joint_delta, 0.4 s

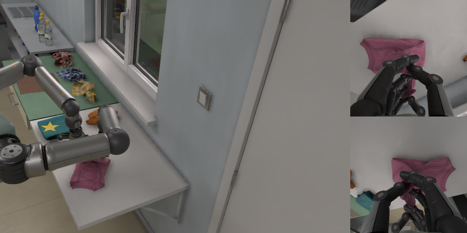R joints 94 29 -103 94 -65 2 -66, 571 -85 886, 11 20 -97, -73 -65 -21, 2, tips 0 -7 143, 23 -9 141, 0 14 147, -23 3 147. L joints 104 5 -114 101 -71 -2 46, 499 -2 887, 21 8 -97, 73 65 21, 0, tips 0 4 142, 23 11 140, 0 -13 148, -23 10 141. Torso joints 715. Base. Camera -295 -1127 2049, 68 49 -55, 65 -75 12

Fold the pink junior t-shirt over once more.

R501506501509500497503498t500519489i500500499m500485494r500485492 L501498502504497500506500t500484490i500499500m500521491r500501499 B502502500
